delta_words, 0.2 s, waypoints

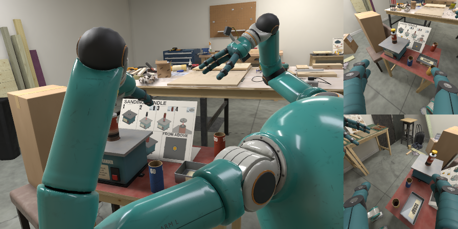R 125 122 870, -80 58 -15, -22 -5 97, 126, tips 0 -75 146, 12 74 147, -12 74 147. L -136 145 602, -13 54 83, 99 6 12, 126, tips 0 75 145, 12 -74 147, -12 -74 147. Base. Camera 1279, -2 29 96, 100 6 0

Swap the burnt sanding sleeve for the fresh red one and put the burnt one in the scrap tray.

R right 1 L right 1 B504519480
